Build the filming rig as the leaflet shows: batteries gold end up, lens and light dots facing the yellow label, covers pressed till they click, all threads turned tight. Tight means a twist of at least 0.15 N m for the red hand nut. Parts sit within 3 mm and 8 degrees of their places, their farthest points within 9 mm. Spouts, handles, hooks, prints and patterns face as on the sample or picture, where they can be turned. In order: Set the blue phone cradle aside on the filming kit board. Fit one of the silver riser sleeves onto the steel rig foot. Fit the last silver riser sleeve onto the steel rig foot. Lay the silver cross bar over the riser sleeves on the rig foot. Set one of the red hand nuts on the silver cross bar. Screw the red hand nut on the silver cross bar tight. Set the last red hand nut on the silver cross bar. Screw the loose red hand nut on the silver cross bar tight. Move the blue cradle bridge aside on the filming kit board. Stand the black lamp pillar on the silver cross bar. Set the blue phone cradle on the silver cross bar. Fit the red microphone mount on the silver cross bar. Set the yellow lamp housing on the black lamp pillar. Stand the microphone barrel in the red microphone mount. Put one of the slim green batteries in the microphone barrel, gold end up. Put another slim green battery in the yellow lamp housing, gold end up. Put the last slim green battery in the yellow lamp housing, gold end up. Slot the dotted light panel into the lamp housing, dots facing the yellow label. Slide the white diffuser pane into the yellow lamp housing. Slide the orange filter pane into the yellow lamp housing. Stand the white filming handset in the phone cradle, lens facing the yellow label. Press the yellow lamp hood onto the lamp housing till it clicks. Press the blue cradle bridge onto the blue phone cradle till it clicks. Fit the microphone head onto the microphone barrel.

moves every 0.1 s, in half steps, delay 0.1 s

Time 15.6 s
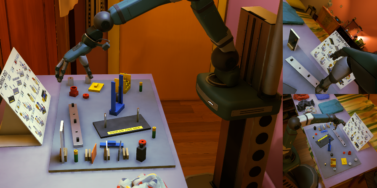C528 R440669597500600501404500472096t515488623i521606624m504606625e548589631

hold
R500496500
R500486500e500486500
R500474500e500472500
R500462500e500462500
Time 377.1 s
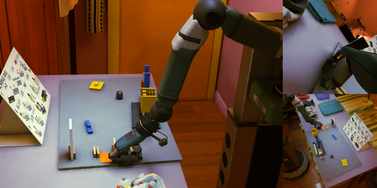C528 R490723539496599513402499479026t516518607i516575607m506543564e550588542

R502500491500498500500
R502500491500498500500
R502498491
R502496493
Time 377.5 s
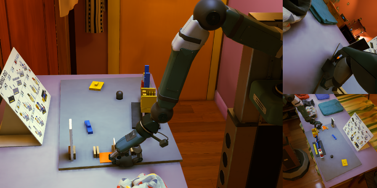C528 R490723537496599513402499478026t517518607i516575608m506544563e550588541

R501492498
R500486500t500503500i500496500m500501499
R500484500t501500501i500497502m500499511
R500490500t501502501i500497502
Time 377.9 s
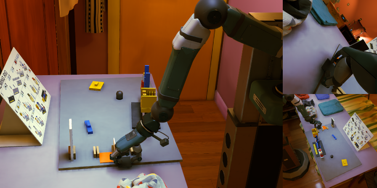C528 R491721536496599513403499478018t516523605i517568606m506544563e551586541

R500496500t501503500i500497501
Rt501504500i501495500
Rt501504500i501495500
Rt500504500i500495500
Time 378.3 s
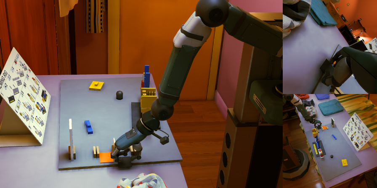C528 R491720536496599513403499478012t517526606i518564608m506543574e551585541

Ri500495500
Rt500503500i500495500
Rt500503500i500495500
Rt500504500i500495500
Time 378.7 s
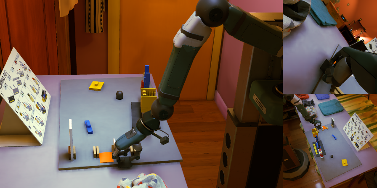C528 R491720536496599513403499478005t517531606i518558608m506543574e551585541

Rt500504500i501495500
Rt500504500i500496500
Rt500504500i500497500
R499496498498502501500t500490500i498516499
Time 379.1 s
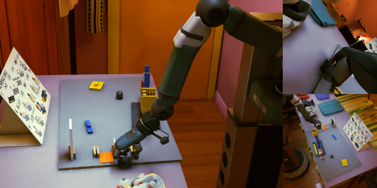C528 R491720536496599513403499478000t517535606i519553608m506543574e551585541

R498490494496506499500t499484501i497522499
R498486492493508498500
R496484493493510496500t499491501i499510500
R496484493493508496500t500496499
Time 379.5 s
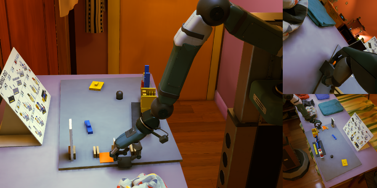C528 R490718535497599510402499481019t517523607i517571608m506543574e552584541

R496486495495506497500
R499492496496504499500
R499496498
hold
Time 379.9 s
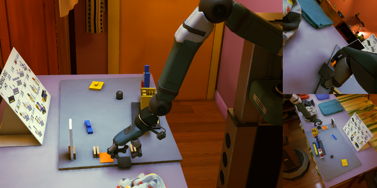C528 R490715534500600506401500486024t517519606i517574608m506543574e553582540

R500500500500500500500
hold
Rt500500501i500501502
Rt501496508i499508510
Rt502486516i498519516
Rt499475516i499525514
Rt498473509i500519507
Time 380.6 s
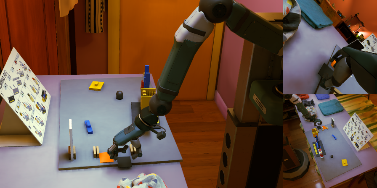C528 R490715534499600506401500486034t518515614i515583618m506543574e553582540

Rt499481502
Rt499492499i501505499
hold
Rt499500500
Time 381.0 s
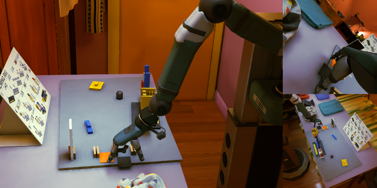C528 R490715534499600506401500486070t517488623i515602625m506543574e553582540

Rt499512501i500486501
Rt499511501i499483501
Rt499512501i499485501
Rt500511500i500495500
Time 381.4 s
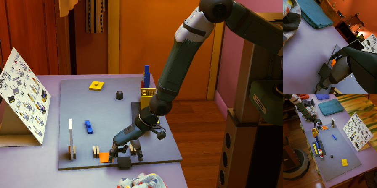C528 R490715534499600506401500486056t516497625i515593625m506543574e553582540

Rt500505500i500498500
Rt500503500i500494500m500500499
Rt500503500i500496500m500501500
Rt500504500
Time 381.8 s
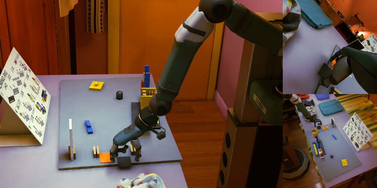C528 R490715534499600506401500486045t515505625i515587625m506543574e553582540

Rm500500501
Rt500499500i500498500
Rt500503500i500494500m500500499
Rt500501500i500498500m500500499
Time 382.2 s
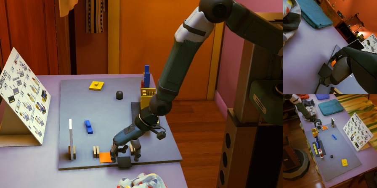C528 R490715534499600506401500486041t515508625i515583625m506544574e553582540

Rt500506500i500496500
Rt500501500i500504500m500500501
hold
Rt500498500
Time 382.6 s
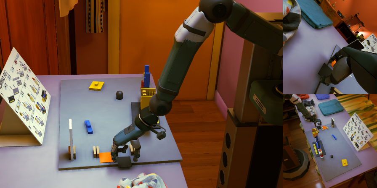C528 R490715534499600506401500486036t515511625i515581625m506544574e553582540

hold
hold
R500512500499500502500
R501522502499500504500
R501524502
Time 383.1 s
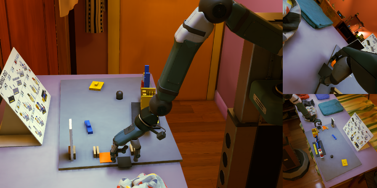C528 R490716534499600506401499486039t515510625i515584625m506544574e553582540

R500520500
hold
hold
hold
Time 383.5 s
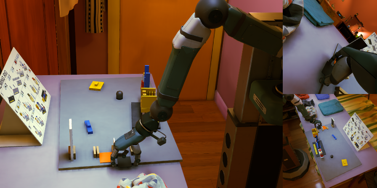C528 R490720534498600506401498486039t515510625i515584625m506544574e551586540

hold
R500500500t500504500i500495500
hold
Rt500505500i500495500
Rt500504500i500495500
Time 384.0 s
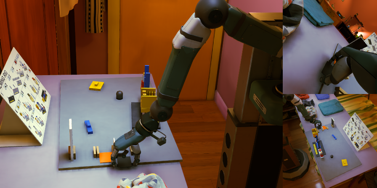C528 R490720534498600506401498486034t515513625i515580625m506544574e551586540

Ri500495500
Rt500503500i500495500
Rt500504500i500495500
Rt500503500i500497500m500500499
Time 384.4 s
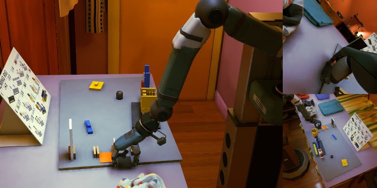C528 R490720534498600506401498486029t515515625i515575626m506544574e551586540

Rt501507499i501494499m500500497
Rt501509498i501491498
Rm500500497
Rt501510498i501490498m500500497
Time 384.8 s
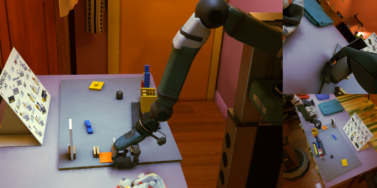C528 R490720534498600506401498486028t515516624i515574625m506544572e551586540

Rm500500497
Rm500500497
Rt500510499m500500497
R500498500
R500496500m500500497
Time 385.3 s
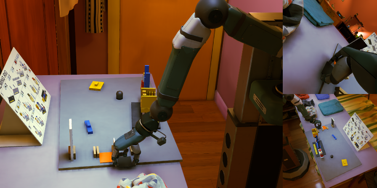C528 R490720534498600506401498486028t515516624i515574625m506544568e551586540

R502490501
R504486501m500500497
R507480502
R509478502
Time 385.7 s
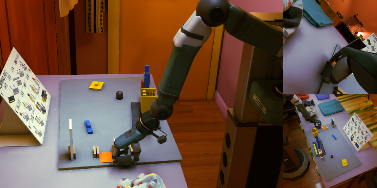C528 R490718534497600506401498486028t515516624i515574625m506544565e552584540

R507476502m500501499
R509476502
R509480502
R506486500
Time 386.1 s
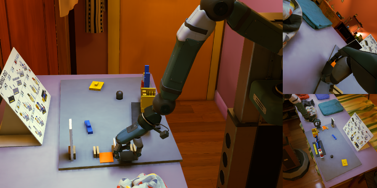C528 R492713534497600506401498487028t515516624i515574625m506545563e555579541

R502492501
hold
hold
hold
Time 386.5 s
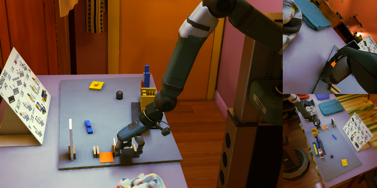C528 R493711534497600506401498487028t515516624i515574625m506545563e556578541

hold
R500498500
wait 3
R505502517498506501500
R510502535496512499500
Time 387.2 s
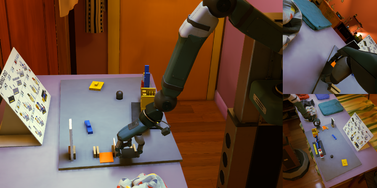C528 R493711534498600506401498487028t515516624i515574625m506545563e556577541

R514500546496516499500
R515500550496516499500
R515504550496516501500
R514508546496516501500
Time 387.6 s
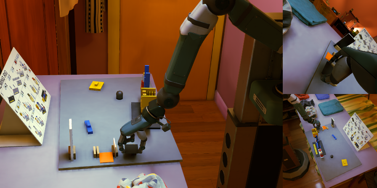C528 R495711543498600503400499497028t515516624i515574625m506545563e556577545

R509516531
R504520513500504500500
R501516504
hold
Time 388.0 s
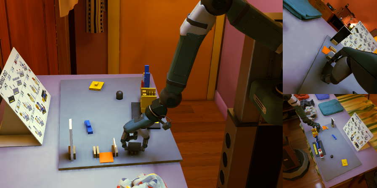C528 R497714549498600501400498505028t515516624i515574625m506545563e555579549

hold
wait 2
Rt500505500i500495500
R500498500t499500500i500499500
Rt500498500i500502500
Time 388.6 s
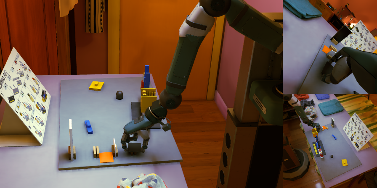C528 R497715549498600501400498505028t515516624i515574625m506545563e555579549

Rt500496500i500504500
Rt500495500i500507500m500499503
Ri500506500m500499507
Rt500499500m500498507
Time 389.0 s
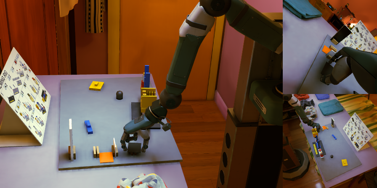C528 R497715549498600501400498505034t515512624i515578625m506545563e555579549

Rm500499507
Rm500500505
R500498500
R500494500m500501502
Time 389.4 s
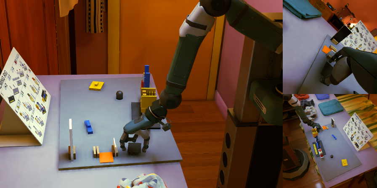C528 R497715549498600501400498505036t515511624i515582625m506543572e555579549

R500486500
R500480500
R500474500
R500480500
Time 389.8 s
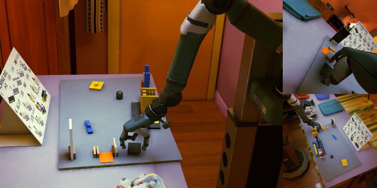C528 R497712549498600501400498505037t515511624i515582625m506544574e556577549

R500488500
hold
hold
hold
